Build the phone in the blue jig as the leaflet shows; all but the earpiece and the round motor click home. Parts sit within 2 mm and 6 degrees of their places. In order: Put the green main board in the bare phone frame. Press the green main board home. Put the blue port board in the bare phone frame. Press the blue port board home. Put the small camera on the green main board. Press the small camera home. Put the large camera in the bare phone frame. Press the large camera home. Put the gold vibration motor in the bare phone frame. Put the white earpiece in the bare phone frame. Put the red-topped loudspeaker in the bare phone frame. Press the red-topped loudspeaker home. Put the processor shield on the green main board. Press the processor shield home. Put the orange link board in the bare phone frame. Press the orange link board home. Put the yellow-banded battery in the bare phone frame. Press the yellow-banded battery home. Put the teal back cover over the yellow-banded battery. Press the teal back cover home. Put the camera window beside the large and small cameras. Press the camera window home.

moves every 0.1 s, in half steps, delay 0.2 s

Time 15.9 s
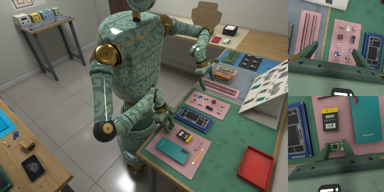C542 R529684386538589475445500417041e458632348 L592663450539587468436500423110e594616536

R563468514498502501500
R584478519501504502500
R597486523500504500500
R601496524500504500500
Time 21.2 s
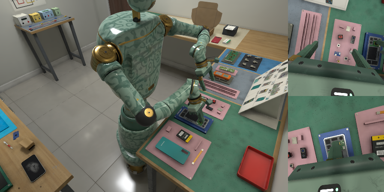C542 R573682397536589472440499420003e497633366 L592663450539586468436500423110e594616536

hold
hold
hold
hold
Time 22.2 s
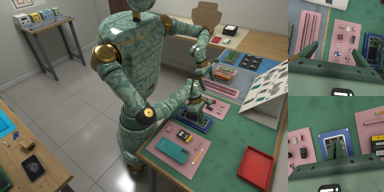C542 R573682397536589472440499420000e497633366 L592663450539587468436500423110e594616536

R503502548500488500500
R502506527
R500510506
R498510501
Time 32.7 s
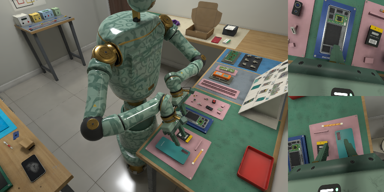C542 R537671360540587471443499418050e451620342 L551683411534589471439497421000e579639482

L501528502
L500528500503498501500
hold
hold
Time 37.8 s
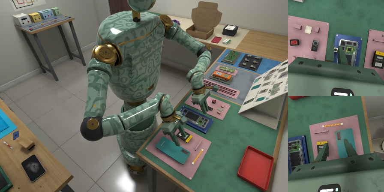C542 R538671360541587471443499418050e451620342 L579678407534589468435498424012e589631491

L496502495
hold
hold
L499506503
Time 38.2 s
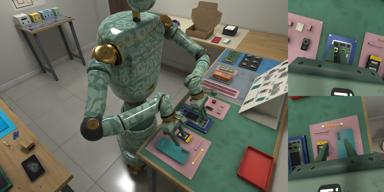C542 R538671360541587471443499418050e451620342 L577680402536588470440498420012e586633485

L499514503
L501516502
L500512500
L498508501
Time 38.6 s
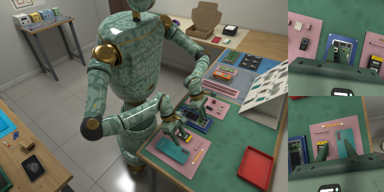C542 R538671360541587471443499418050e451620342 L576682402536588470440497420012e585633485

L498504501500500500506
hold
hold
hold
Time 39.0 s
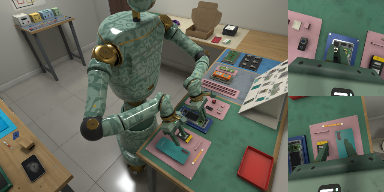C542 R538671360541587471443499418050e451620342 L576683402536588470440497420018e585634485

hold
L500492500
L500482500
L502484499
L504494499
hold
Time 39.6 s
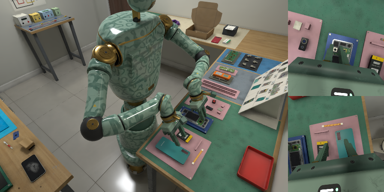C542 R538671360541587471443499418050e451620342 L576681402536588470440497420018e585633485

L500498500
L498498501500500500482
hold
hold
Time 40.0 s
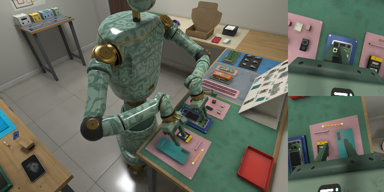C542 R538671360541587471443499418050e451620342 L577681402536588470440497420018e585633485

hold
L501500502
L501504502
L500510500
L498516501
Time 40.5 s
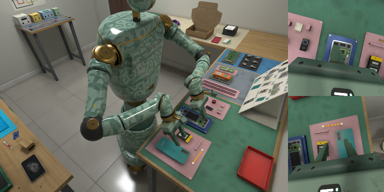C542 R538671360541587471443499418050e451620342 L577681402536588470440497420000e585633485

L498518501
L498524501
L498528501
hold
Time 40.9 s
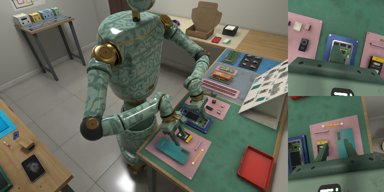C542 R537671360541586471443499418050e451620342 L577682402537588469440497420000e585634485

hold
L498510501
L498492505503500503526
L498474524
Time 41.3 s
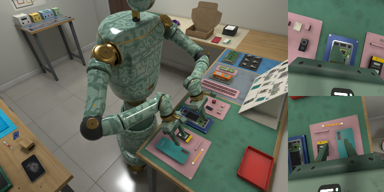C542 R537671360541586471443499418050e451620342 L577682402537587469440497420000e585634485

L497458548500498500500
L495466577500496500500
L494484596501494502500
L495500605501492502500
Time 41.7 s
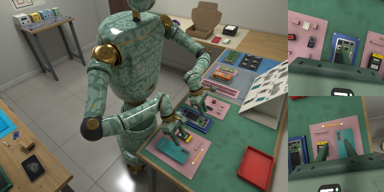C542 R537671360541587471443499418050e451620342 L576676409537588470440498420026e588632489

L494510603503494501500
L495516594503494501500
L494520579503494501500
L497518559503494501500
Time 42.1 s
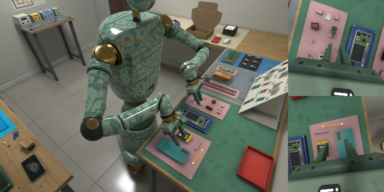C542 R538671360541587471443499418050e451620342 L575677431537589472444498417026e592632506

L499518541503494501500
L498512522
hold
hold
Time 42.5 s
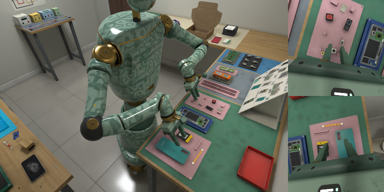C542 R538671360541587471443499418050e451620342 L575681442537589475447498415026e591632517

hold
L500508500500498500500
L500518500
L500520500
L498516501
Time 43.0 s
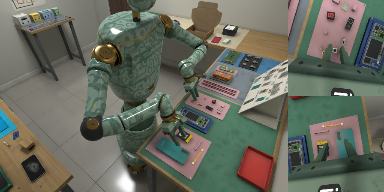C542 R538671360541587471443499418050e451620342 L575682442538589475448498414026e591633518

L498510501
hold
L500502500
L500500500500500500486
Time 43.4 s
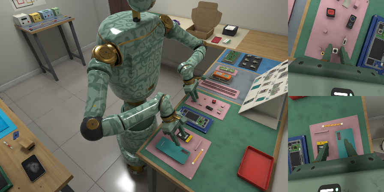C542 R538671360541587471443499418050e451620342 L575686442538589475448498414026e590634518

hold
hold
hold
hold
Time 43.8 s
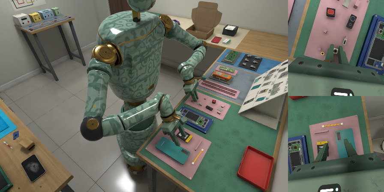C542 R538671360541587471443499418050e451620342 L575686442538589475448498414015e590634518

hold
L501482497
L502466489
L504460466500504500500
L507462440
L511472417500506500500
L514484403500506500500
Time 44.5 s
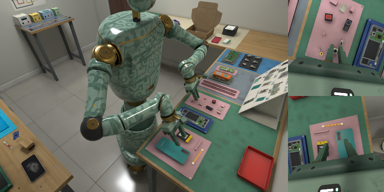C542 R538671360541587471443499418050e451620342 L575680439537589475447498415015e591632515

L515494398498506501500
L514502396497506499500
L514508407497506499500
L511512423498506501500
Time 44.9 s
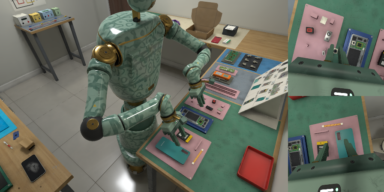C542 R538671360541587471443499418050e451620342 L578676419536590474444498417015e591631498

L508514441498506501500
L506512459497506499500
L503508480
L500504494
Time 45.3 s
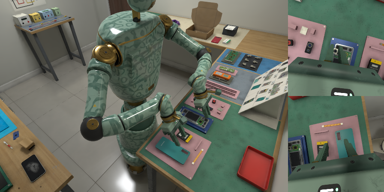C542 R538671360541587471443499418050e451620342 L581679401535590472441498420015e587631485

hold
hold
L499506503
L499514503
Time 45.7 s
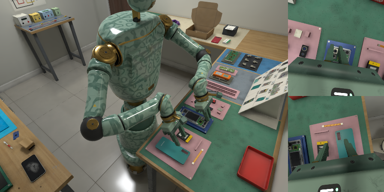C542 R538671360541587471443499418050e451620342 L581680398535589471439497420015e586631483

L500514500
L500510500
L500508500
L501506502500500500510
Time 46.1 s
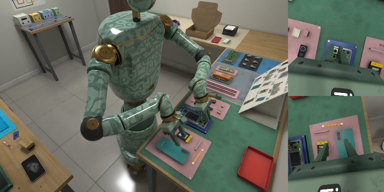C542 R538671360541587471443499418050e451620342 L581682398535589471439498420015e585632483

L499502503500500500506
L500500500
L499490498
L498480501
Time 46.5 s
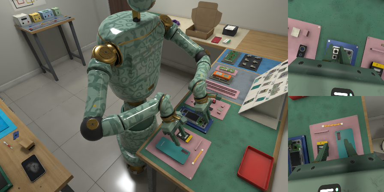C542 R538671360541587471443499418050e451620342 L581683399535589471439498420022e585633483

L496484501
L497492503
hold
hold
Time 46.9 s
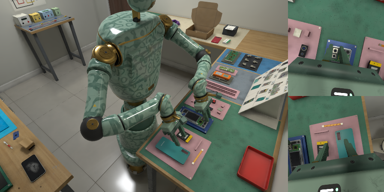C542 R538671360541587471443499418050e451620342 L581681399535589471439498420021e585632483

L500500500500500500479
hold
hold
hold
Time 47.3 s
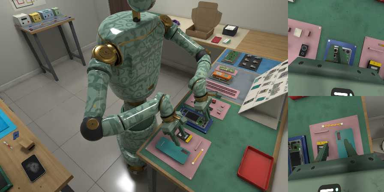C542 R538671360541587471443499418050e451620342 L581681399535589471439498420000e586632483

hold
L498504501
L498510501
L500516500
L500518500
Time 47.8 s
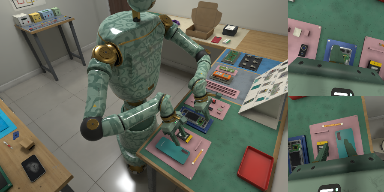C542 R538671360541587471443499418050e451620342 L581681399535589471439497420000e585632483

L499524503
L501528502
hold
L501528502503500503500
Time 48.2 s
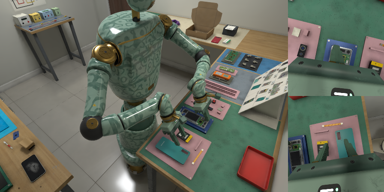C542 R537671360541586471443499418050e451620342 L581682399536588470439497421000e585633483

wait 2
L501510502
L500492504503498503521
L497472527501492502500
L495458555500486500500
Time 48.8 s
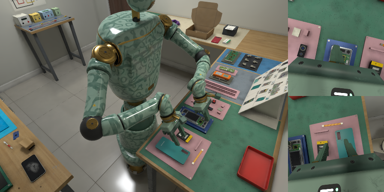C542 R537671360541586471443499418050e451620342 L581682399536589470439498421000e585633483

L491468583500482500500e518500553
L491486600501478502500
L491496606501474502500
L491502611502474499500
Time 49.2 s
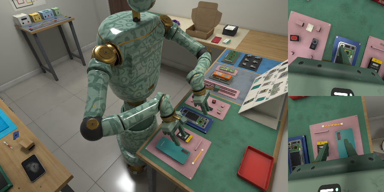C542 R537671360541586471443499418050e451620342 L580676410537589474447498415021e588632490

L490508609502474499500
L489512607502474499500
L490516598502474499500
L492518585503476501500
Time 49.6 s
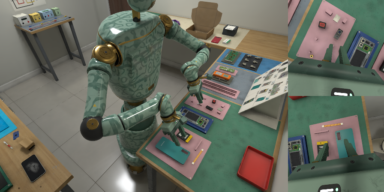C542 R538671360541587471443499418050e451620342 L578676433541589481463498407021e591632505

L494518564503474501500
L496516546500476500500
L498510524500486500500
hold
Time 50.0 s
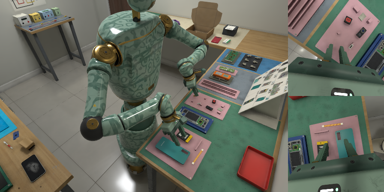C542 R538671360541587471443499418050e451620342 L576680451543590490481498402021e591632517

hold
hold
L498508501
L498518501
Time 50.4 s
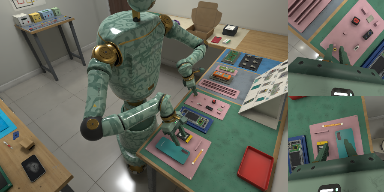C542 R538671360541587471443499418050e451620342 L576681454544590493487498401021e591632518

L498522501
L498516501
L500510500
L500506500500498500500
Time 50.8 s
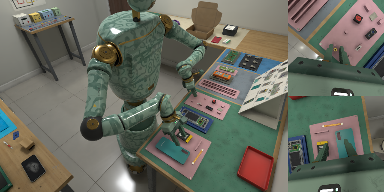C542 R538671360541587471443499418050e451620342 L576685454544590493487498401021e590634519

hold
hold
hold
L500498500500500500488
hold
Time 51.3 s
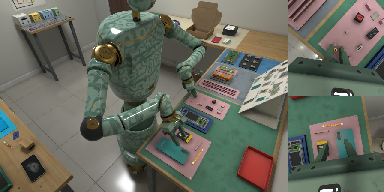C542 R538671360541587471443499418050e451620342 L576686454544590493488498401021e590635519

hold
hold
L499492498500502500500
L499476496
L498466479500506500500
